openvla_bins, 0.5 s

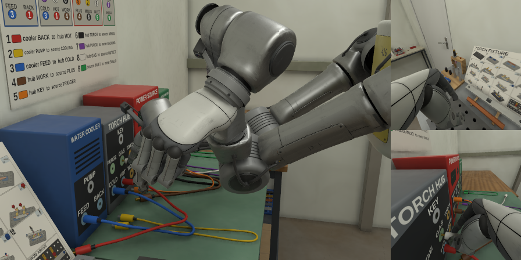R -179 83 1096, -56 73 38, 33 -23 92, 1, tips 17 39 134, 17 62 135, 7 49 67, -11 46 60. L -56 68 546, -32 80 52, 62 -23 74, 16, tips 15 -28 134, 16 -74 135, 7 -47 80, -11 -44 71. Base. Camera 507, 0 -96 -27

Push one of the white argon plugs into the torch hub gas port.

125 128 129 128 128 128 5 124 97 143 121 158 145 128 128 128 128 128 128 128 128 128 128 128 128 40 128 128 128 128 128 128 128 128 128 128 128 128 128 128 128
